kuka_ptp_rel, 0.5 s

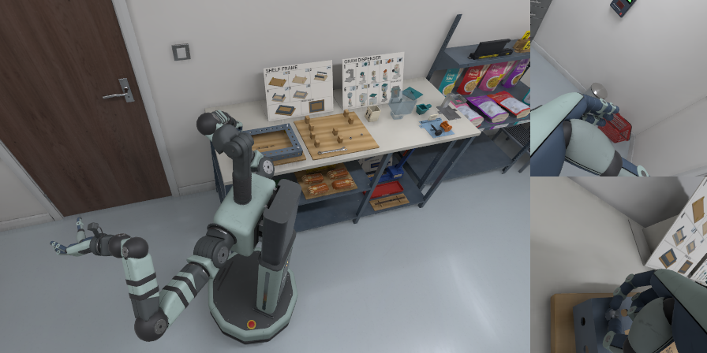R joints 138 -11 -54 122 -7 -18 67, 341 -503 885, 0 0 -100, -16 -99 0, 2, tips 10 28 91, 20 47 92, 6 38 58, -8 35 53. L joints 159 83 79 125 85 21 61, 463 396 1181, 93 -38 -5, -34 -88 34, 81, tips 13 10 103, 18 -89 104, 3 -89 105, -11 -90 102. Torso joints 600. Base. Camera -263 628 2081, 22 -60 -77, -92 -39 4

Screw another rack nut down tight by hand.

R: GRIP(0.0)
R: SET_thumb({thumb_x 3.2, thumb_y -3.1, thumb_z 0.2})
R: SET_index({index_x -2.4, index_y 3.9, index_z 1.6})
